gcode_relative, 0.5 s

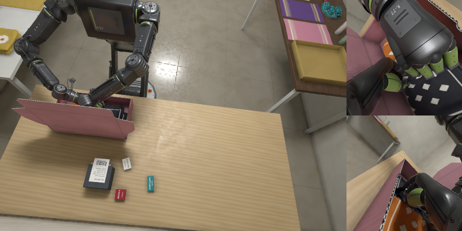R 447 -35 38, 11 39 -91, -8 92 39, 0, tips 19 51 121, 21 66 124, 4 48 125, -13 54 122, -28 56 110. L 549 -32 40, 11 41 -90, -7 91 41, 0, tips 17 -40 125, 21 -54 126, 3 -49 126, -13 -49 122, -28 -50 110. Base. Camera 938 345 1082, -43 5 -90, -8 99 10

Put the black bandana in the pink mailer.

T1 G91 G1 X0.0 Y0.0 Z0.0 A0.0 B0.0 C0.0 S27.1
T1 M100 (thumb) -1.4 -20.7 2.7
T1 M100 (index) 0.0 2.9 1.1
T1 M100 (middle) 0.1 15.8 0.5
T1 M100 (ring) 0.5 9.0 -0.1
T1 M100 (little) 0.8 8.7 0.0
T2 G91 G1 X0.0 Y0.0 Z0.0 A0.0 B0.0 C0.0 S27.4
T2 M100 (thumb) -1.4 21.6 3.8
T2 M100 (index) 0.4 -15.3 1.8
T2 M100 (middle) 0.3 -16.1 1.3
T2 M100 (ring) -0.1 -14.3 -0.1
T2 M100 (little) 1.3 -16.0 0.0
